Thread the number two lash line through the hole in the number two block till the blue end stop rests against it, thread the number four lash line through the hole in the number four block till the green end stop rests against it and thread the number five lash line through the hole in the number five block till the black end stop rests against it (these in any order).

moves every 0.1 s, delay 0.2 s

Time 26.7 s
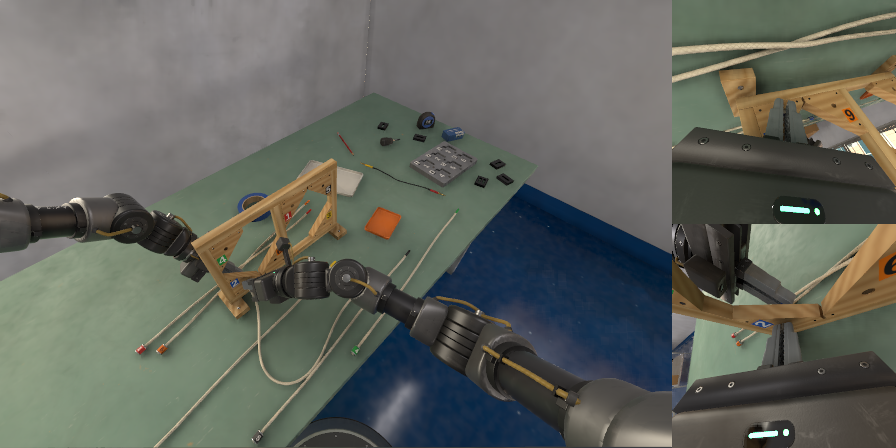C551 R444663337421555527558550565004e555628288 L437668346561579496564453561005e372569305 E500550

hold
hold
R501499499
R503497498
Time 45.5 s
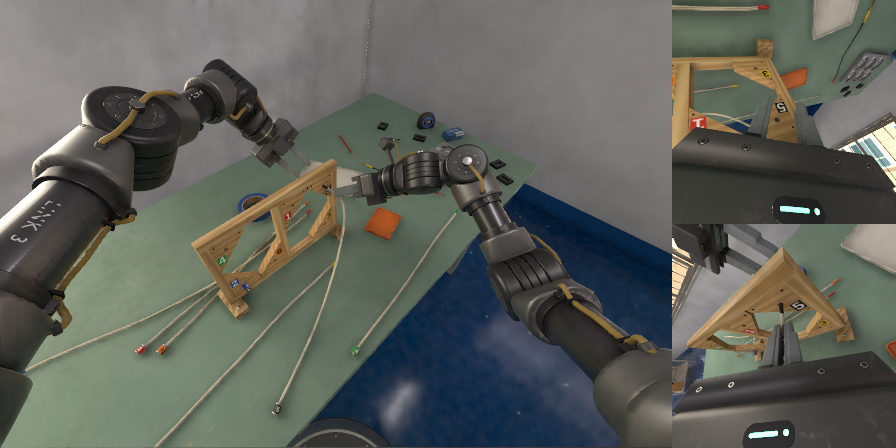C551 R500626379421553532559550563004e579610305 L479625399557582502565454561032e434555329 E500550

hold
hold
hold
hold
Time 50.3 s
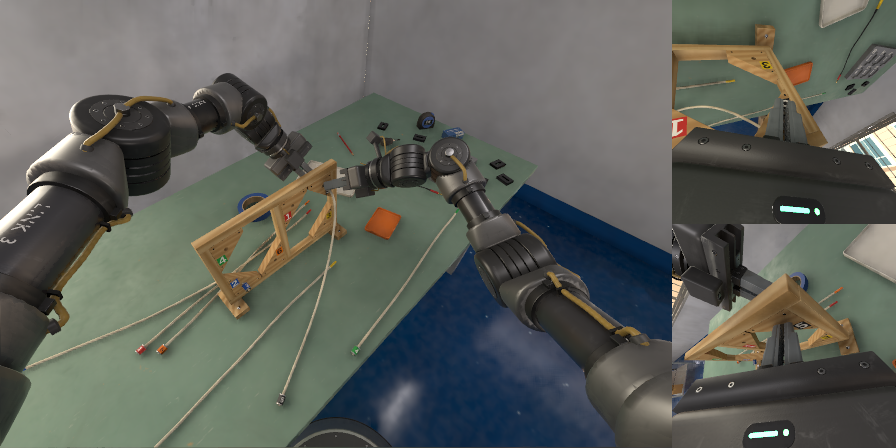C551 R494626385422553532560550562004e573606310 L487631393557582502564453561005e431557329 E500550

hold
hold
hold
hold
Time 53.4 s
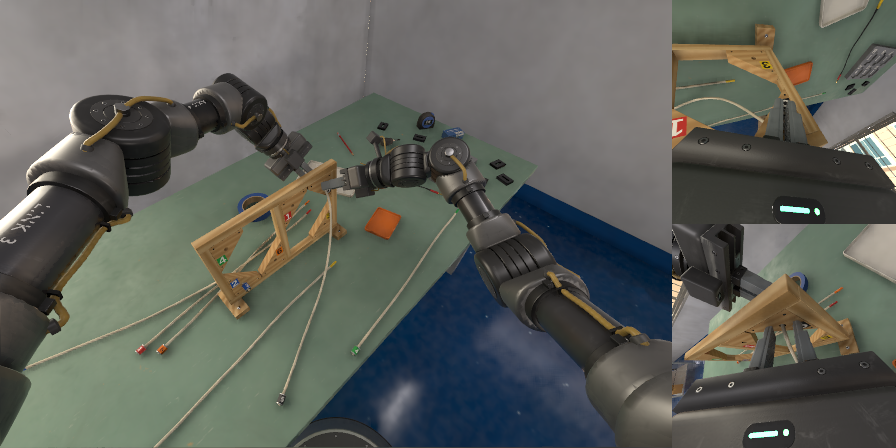C551 R494626385422553532560550562026e573606310 L487631393557582502564453561005e431557329 E500550

R509493495 L499500501
R514490492501501500500 L497500503
R522491492501503499500 L493500507
R528495495500506498503 L489500511
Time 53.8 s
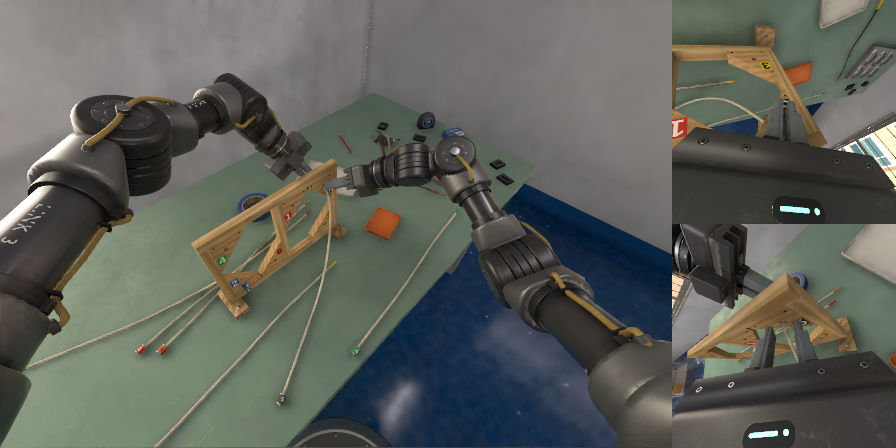C551 R497624384422553533560550562026e575606309 L487631394557582502564453561005e431557329 E500550

R531502501501510497500 L483500515500498500500
R534510507502513496500 L478501518500496501500
R536515511502516495500e514515483 L473502516499493503500
R536517512502517494500e511516482 L470502513498490504500
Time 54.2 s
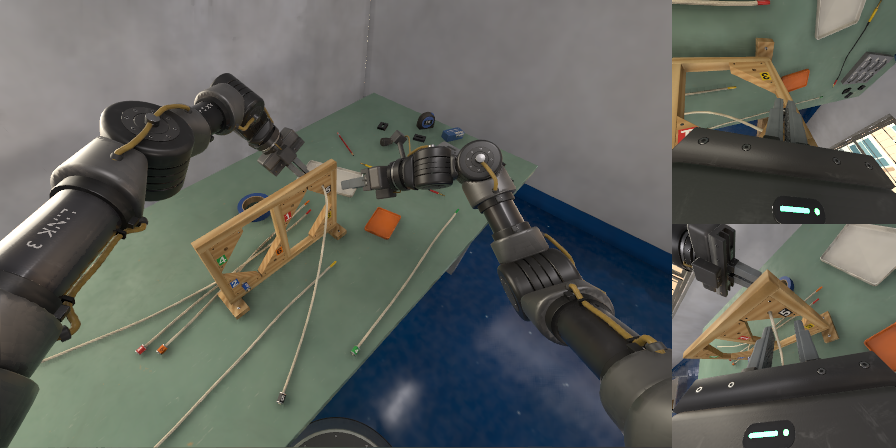C551 R509624383428555542569547556029e583609305 L481631399557582503563453562005e436559329 E500550

R536519512502518494500 L466504509497487505500
R537519512502518494503 L464505506496485506500
R538520512501519493500 L461505502495483507500
R538519512501519493500 L460506498495484507500e490498500
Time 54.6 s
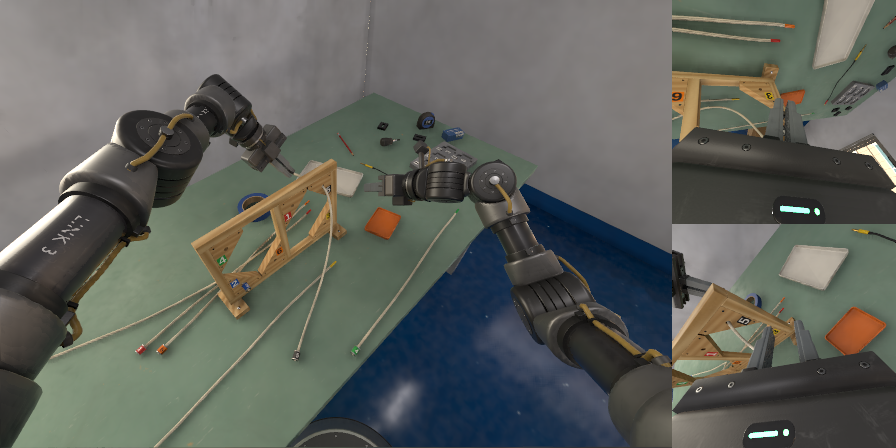C551 R525631388446559560584539537029e589616297 L468632404551586509555460573005e437562329 E500550

R538519512500519493500 L458508493494485507500e489500499
R538519511500518494500 L455509488493485507500e480497500
R539519511500519494500 L452509484493485507500e470494500
R539519510499519493500 L452509481493486506500e466496497
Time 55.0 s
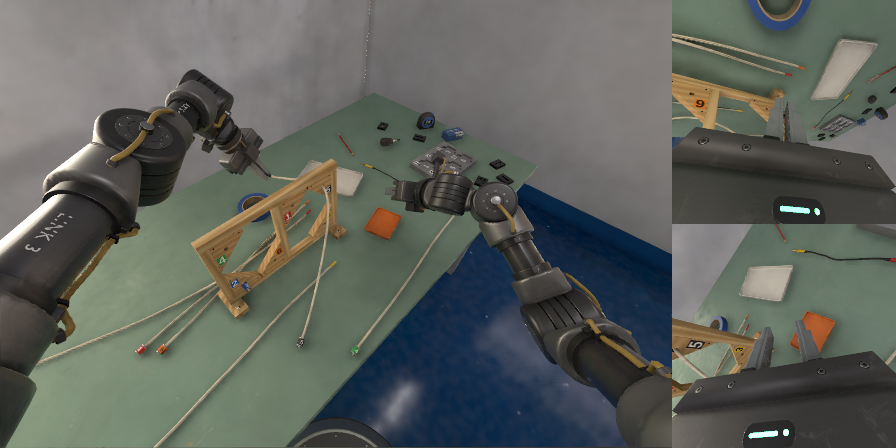C551 R542639392470563572595530513032e593620291 L450635404540591513539471587005e432561329 E500550

R538518510498519493500 L453510479493487505500e459498494
R538519510498519493500 L453511479494488505500
R538518510498519493500 L455511478494489505500
R538518509498519494500 L457512476494491504500
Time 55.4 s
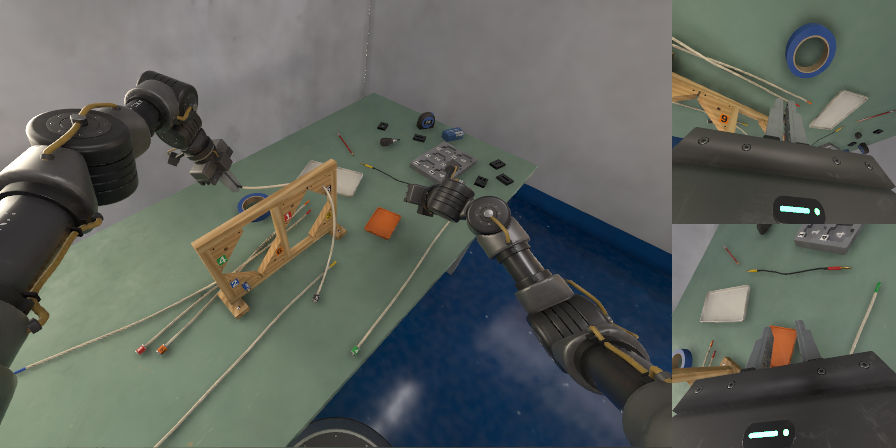C551 R558647397496566575597521486032e595621289 L430639396529595511522482596005e417560328 E500550

R538518508497518495500 L459513475495492503500
R537517508497518495500 L460514474495493502500
R538518507496519495500 L459515473495493502500
R536517507496518495500 L460515474495493502500
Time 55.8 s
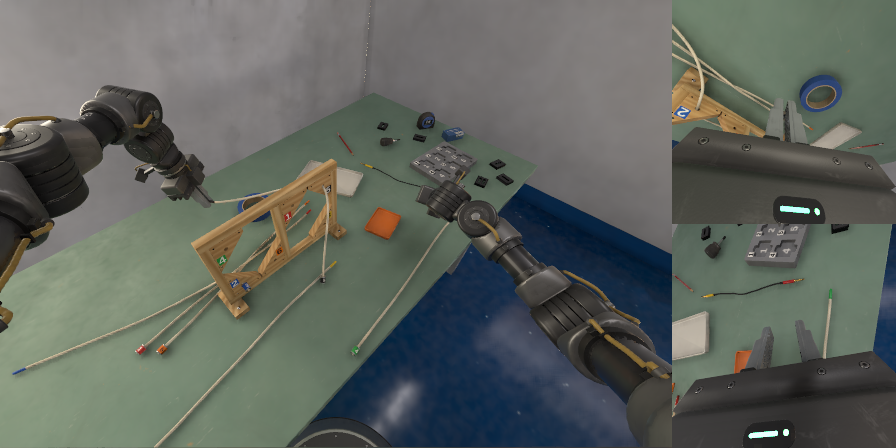C551 R575655400522569569591512459032e597618291 L411645386522597507510490599005e399562323 E500550

R532515507496516495500 L460515475495494502500
R528513505497514496500 L461515476496495502500
R520510503498511497500 L462516476497495502500
R513505502498507498500 L462515477498496501500
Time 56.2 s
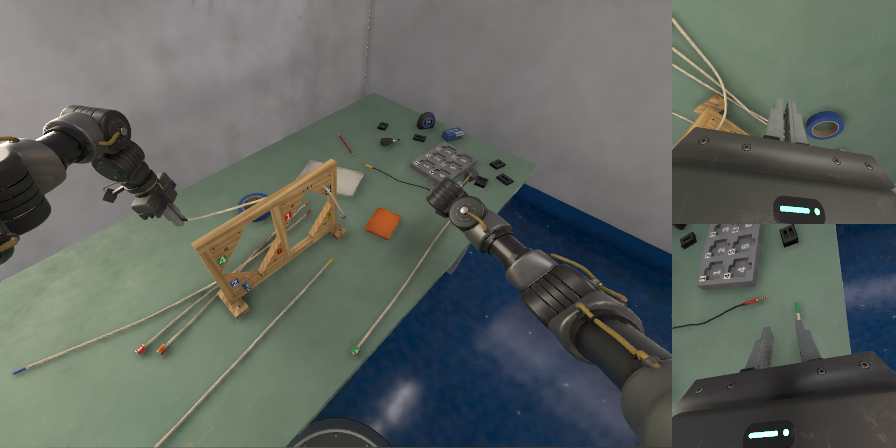C551 R590662403543570557578503437032e593613298 L393651376519598502500498600005e387565317 E500550

R506502501 L462515479499497500500
L463516480500498500500
L466515482500498500500
L468514483500498500500
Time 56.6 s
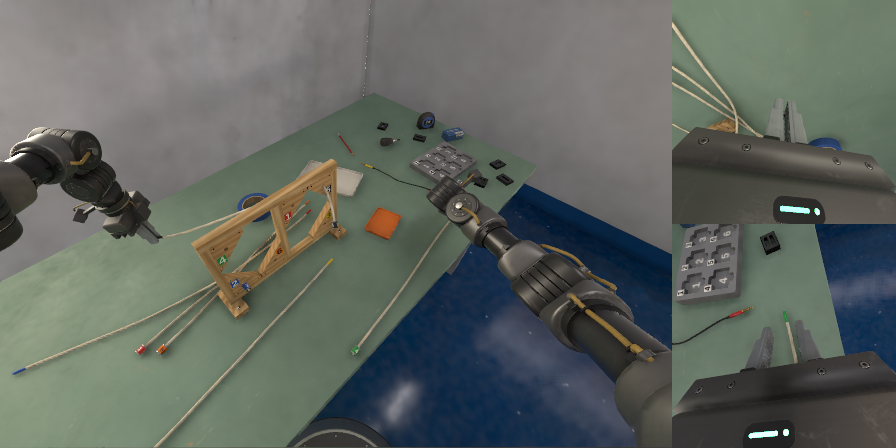C551 R595665403549571551572500431032e590610302 L377658367518598501495500600005e379569311 E500550

L473510487
L477508490500499501500
L481505494
L484504496
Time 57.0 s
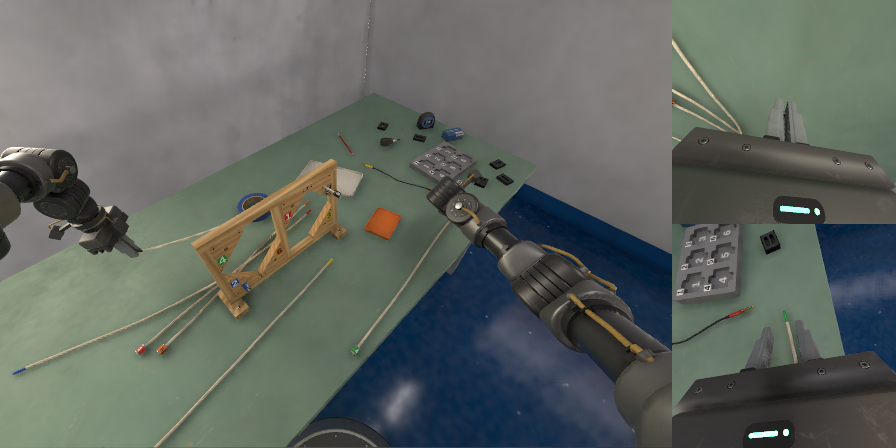C551 R595665403549571551572500431032e590610302 L363664360518598501493500600005e375572307 E500550

L486503497e506503504
L489502497e505503503
L492500498
L494500498
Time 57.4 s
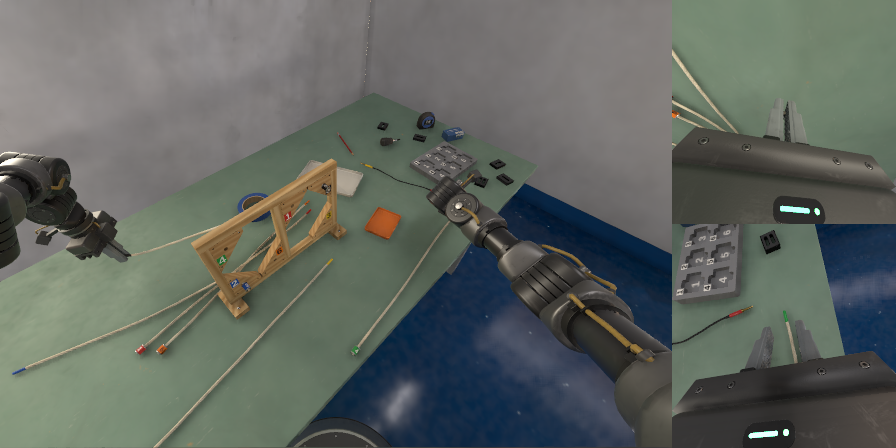C551 R595665403549571551572500431032e589610302 L357665358517598501492500600005e377574308 E500550

hold
hold
hold
hold
hold
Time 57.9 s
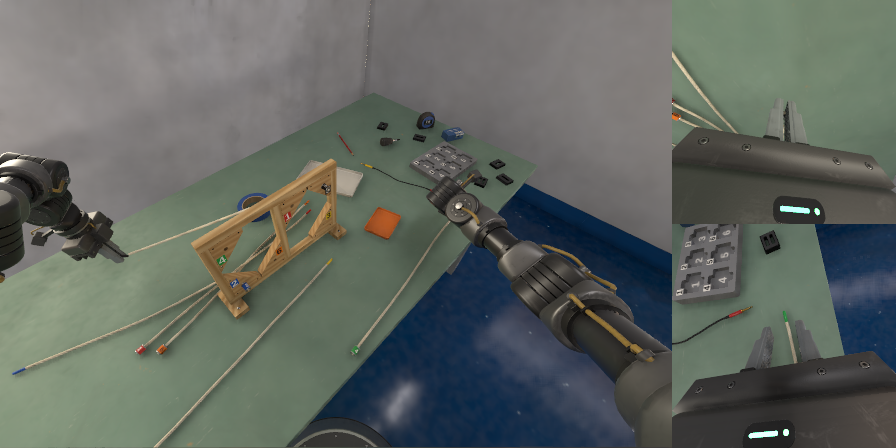C551 R595665403549571551572500431032e589610302 L356665358518598501492500600005e378574309 E500550

R499499500
R498499500
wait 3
L501502500500500500500
L505504501
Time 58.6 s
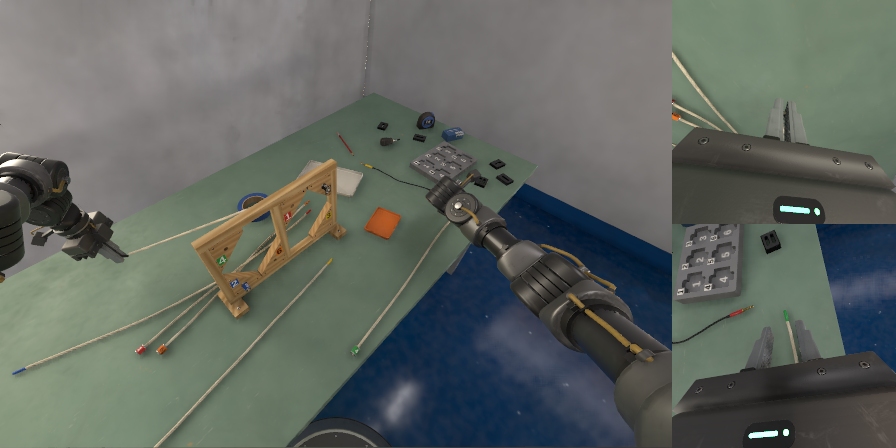C551 R594665403549571551572500431032e589610302 L356665358518598501492500600005e378574309 E500550

L510507503500500499500
L516510505500500498500
L522512506500500497500
L525514507501500497500
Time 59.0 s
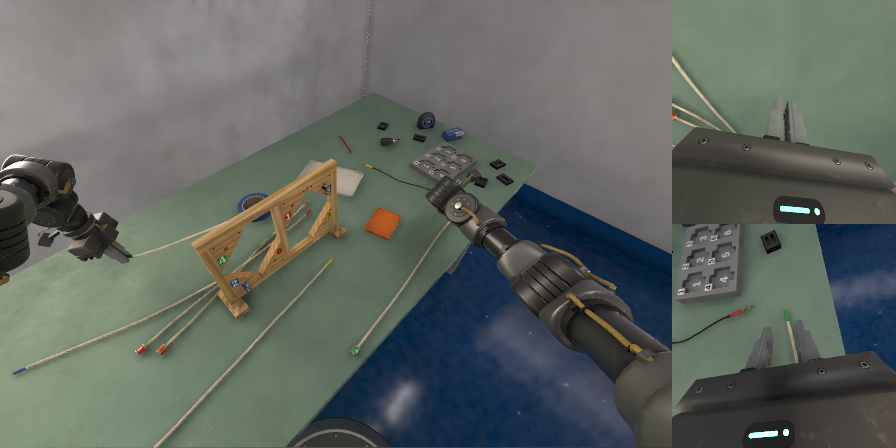C551 R594665403549571551572500431032e589610302 L360668360519598501493500600005e380576310 E500550

R501500499 L527514508501500497500
R501500499 L526514507500500497500
L524513506500500497500
L522512506501500497513
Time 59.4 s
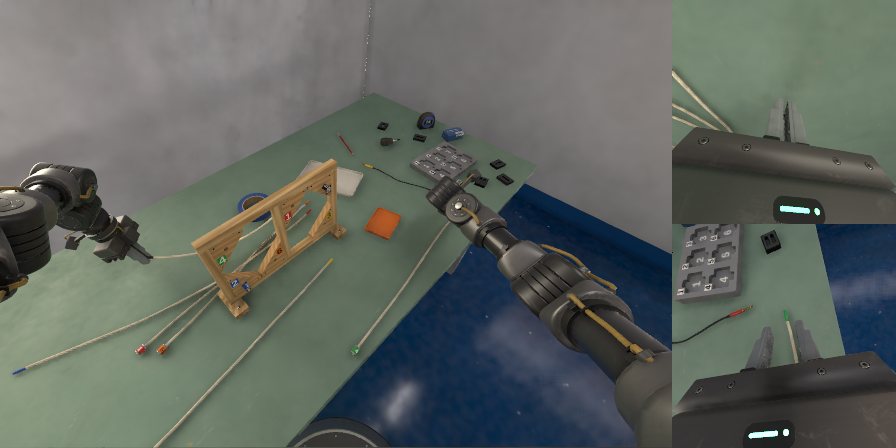C551 R595665403549571551572500431032e590611302 L370673362523597502492500600005e383579311 E500550

R499500501 L515509504
L510506502500500498517
L505503502
L502501501
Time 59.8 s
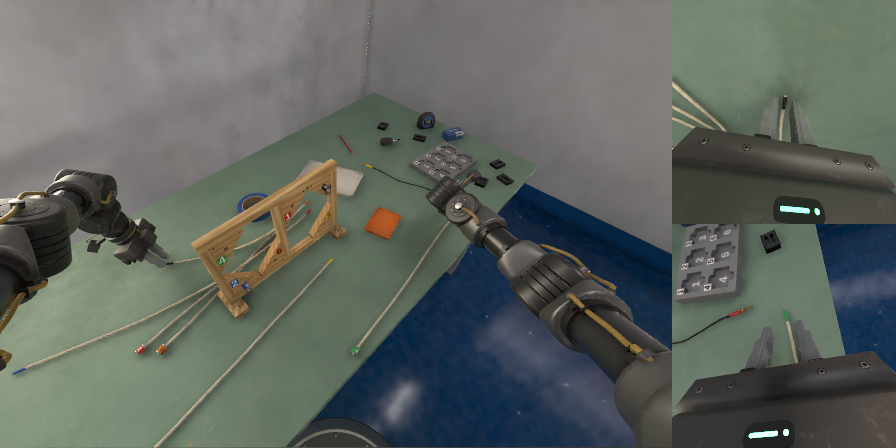C551 R594665404549571551572500431032e589610302 L378678364526596502492500600025e387583312 E500550

L501497500
L501493499
L500486499
L500478499
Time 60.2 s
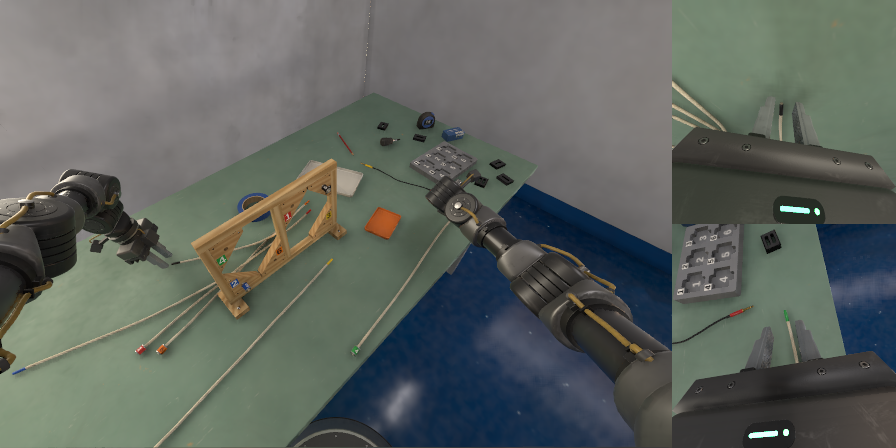C551 R594665404549571551572500431032e589610302 L379678364527596502492500600026e389584313 E500550

L503468497
L505461493500500500503
L507456490
R500499499 L510455487500500500503e466471476
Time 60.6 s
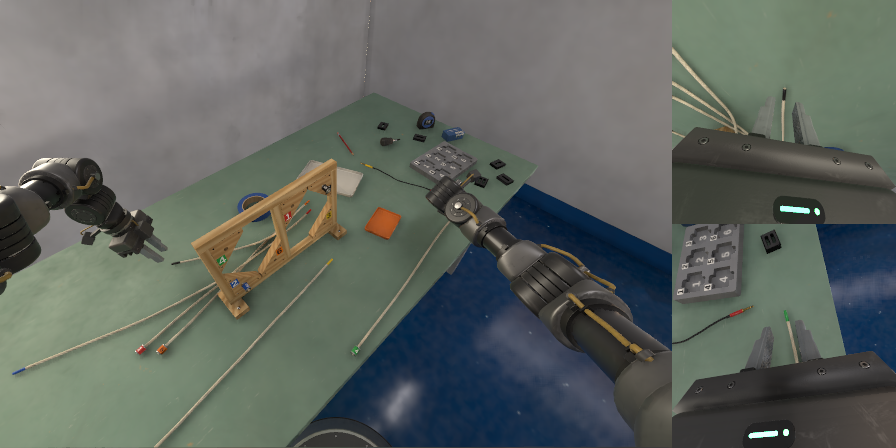C551 R594665403549571551572500431032e589610302 L380667363527596502492500600026e379578309 E500550

L512458486e472468480
L512466486e481473485
L509476490e489481491
L506485494e494487495
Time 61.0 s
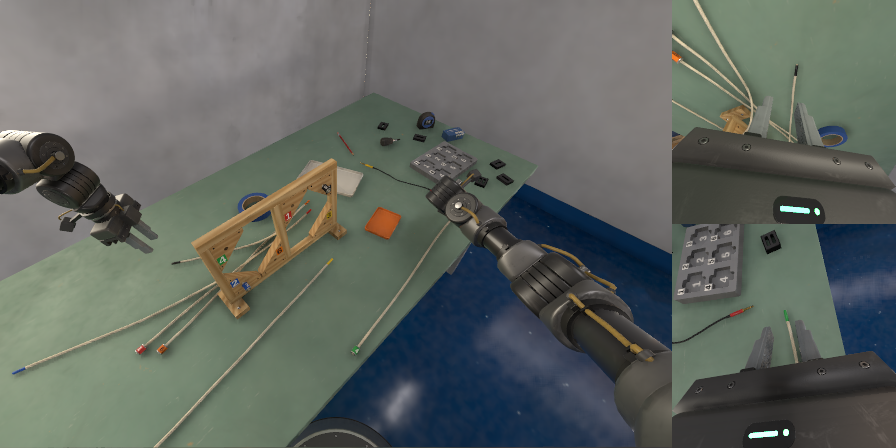C551 R594664404549571551572500431032e589610302 L383649358526596503492499600032e364566299 E500550

L503494497
hold
hold
hold
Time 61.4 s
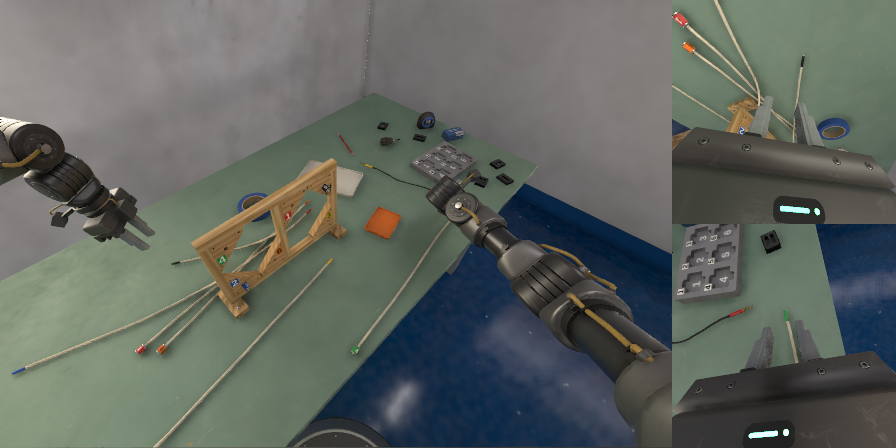C551 R594664403549571551572500431032e590610302 L386643356527596503492500600032e360560296 E500550

hold
hold
hold
hold
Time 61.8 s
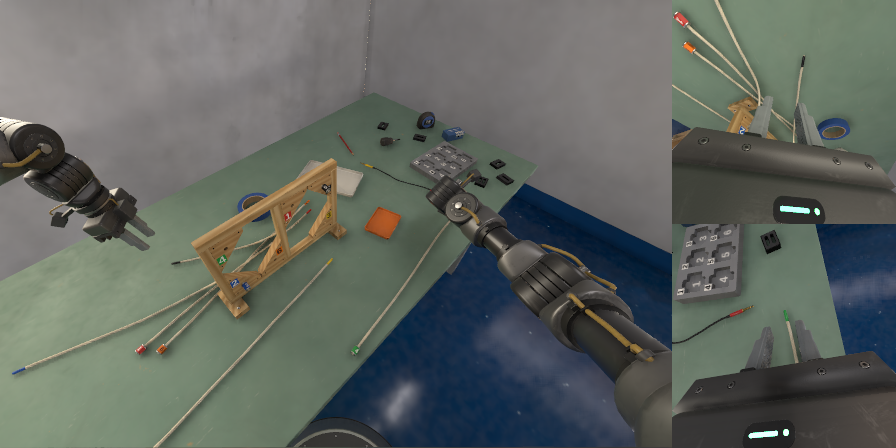C551 R594664403549571551572500431032e589610302 L385643356527596502492500600032e360560296 E500550

R501505500500499500500
R503510500500498500494
R504517500500497500500
R505522501500496500492
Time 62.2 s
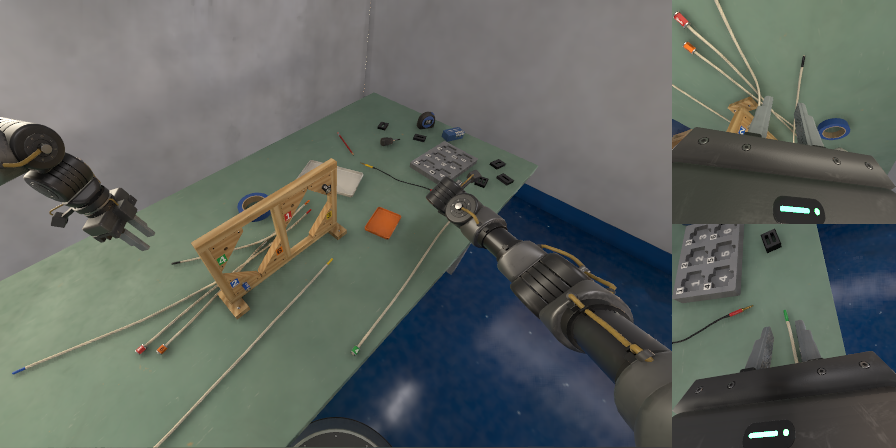C551 R595666404548571552573500432032e589610302 L386643356527596502492500600032e360560296 E500550

R505523501500496500500
R504521501500497500500
R501516500
R500511500
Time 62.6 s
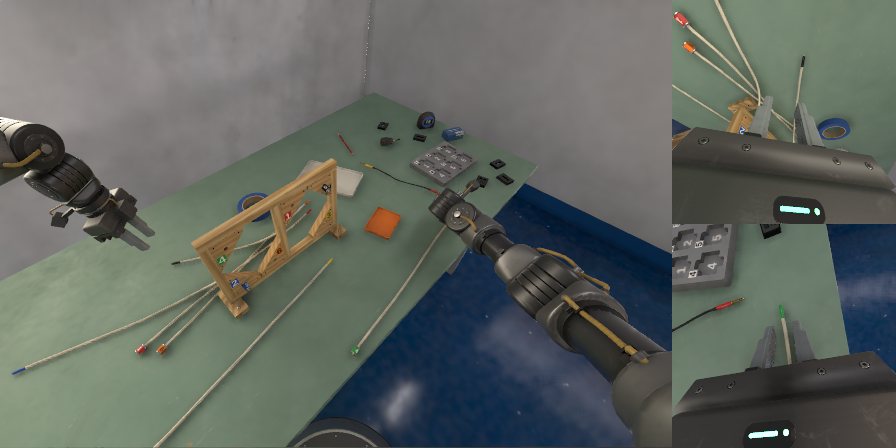C551 R597676404546571554577500436024e587611302 L386643356527596502492500600032e360560296 E500550

R500507500
R500504500
hold
hold
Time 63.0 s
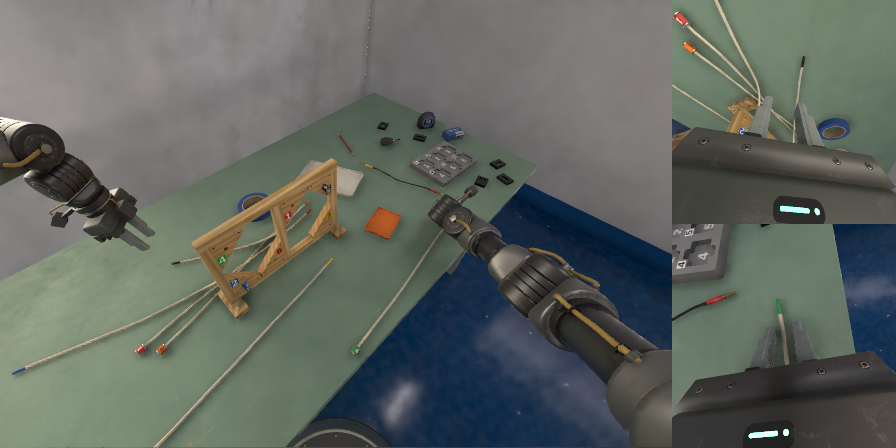C551 R597679404545571554577500436024e585611303 L386643356527596502492500600032e361560296 E500550

hold
hold
R500501499500500500476
hold
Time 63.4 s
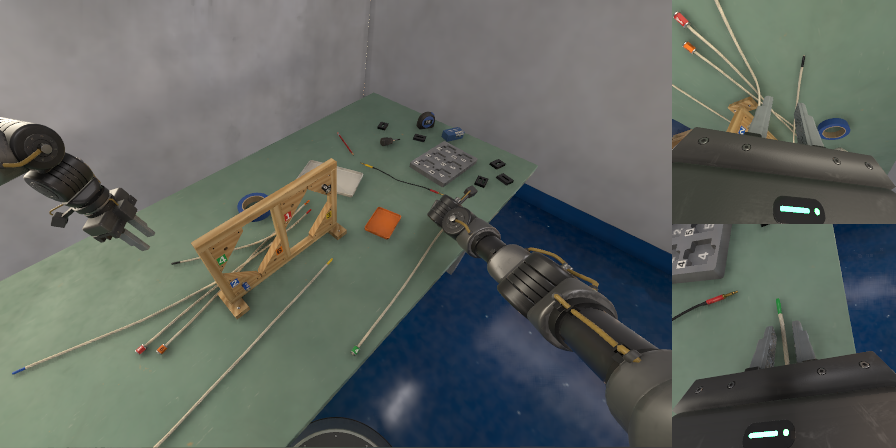C551 R597679404545570554577500436024e584611303 L386643356527596502492500600032e360560296 E500550

hold
hold
L500499500
hold
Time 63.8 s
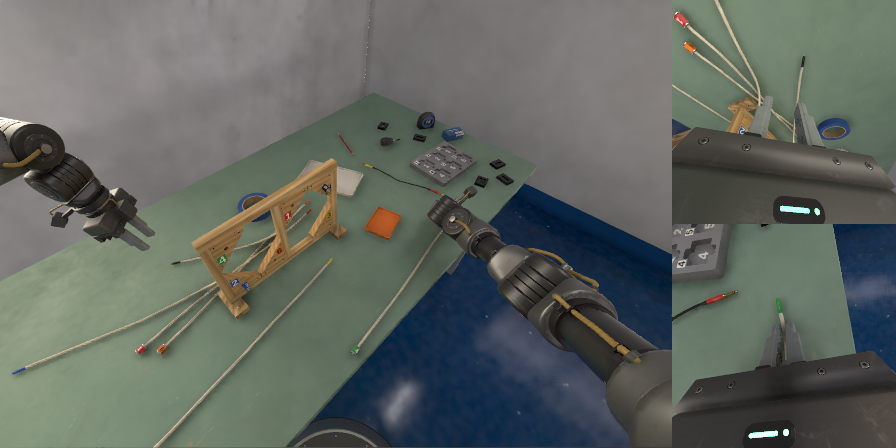C551 R597679404545570555577500436004e585611303 L386643356527596502492500600032e361560296 E500550

hold
hold
hold
hold
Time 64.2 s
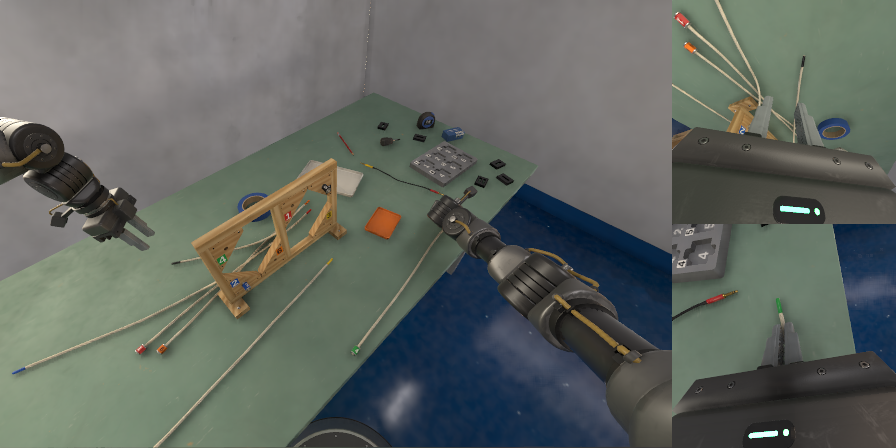C551 R597679404546570555577500436004e585612303 L386643356527596502492500600032e360560296 E500550

hold
hold
hold
hold
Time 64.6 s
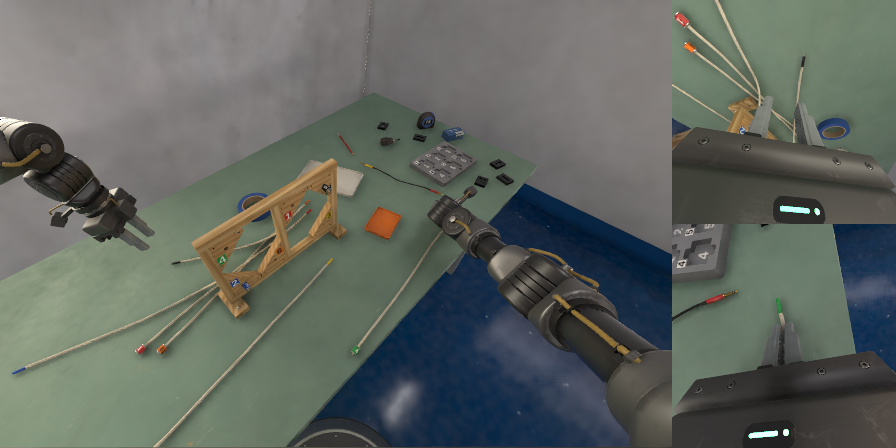C551 R597679404546570555577500436004e585612303 L385643356527596502492500600032e360560296 E500550

hold
hold
hold
R495499498500498501500e503505494 L503499500501502499500
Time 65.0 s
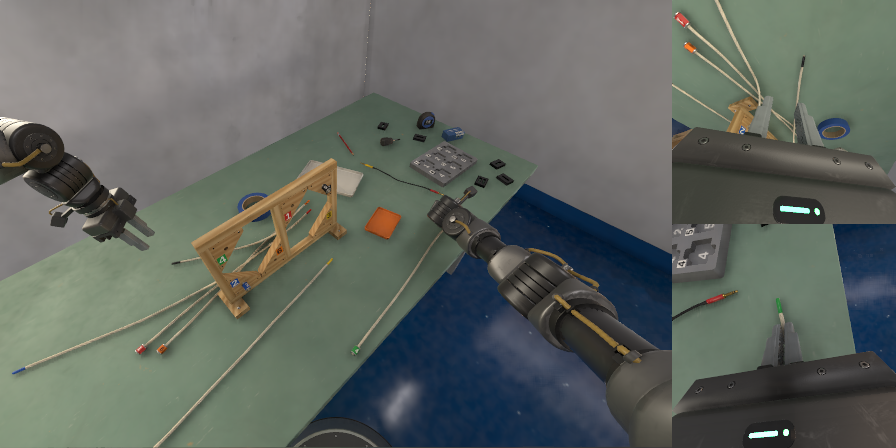C551 R597679404546570555577500436004e585612303 L385643356527596502492500600032e360560296 E500550

R488496494501496502500e510510488 L506498500502504499500
R477492488502493503500 L511495499504507499500
R468486483502490503500 L516492498505510498500
R459483478503487504500 L521490497507512497500
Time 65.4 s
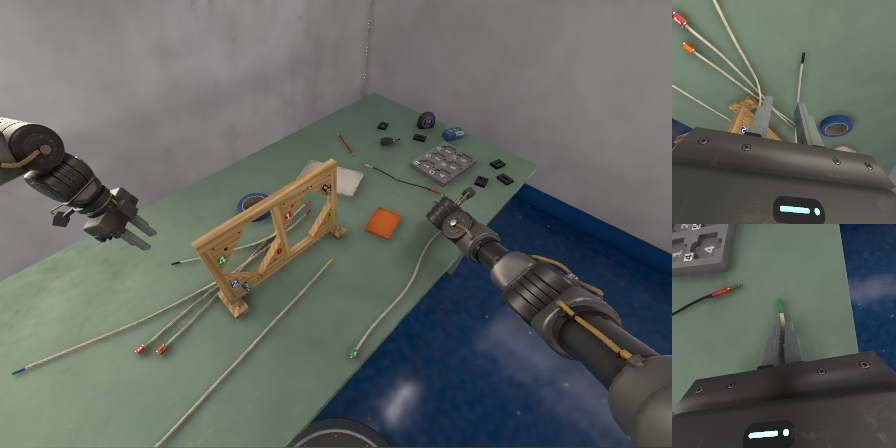C551 R593679402542571557579502439004e586614300 L387643356528596503496498600032e360560295 E500550

R454481476503486504500 L524488498508514497500
R452481475503485504500 L524489498508515497500
R450481475503485505500 L525488499508516497500
R451481475503485505500e507510482 L525489498508516496500
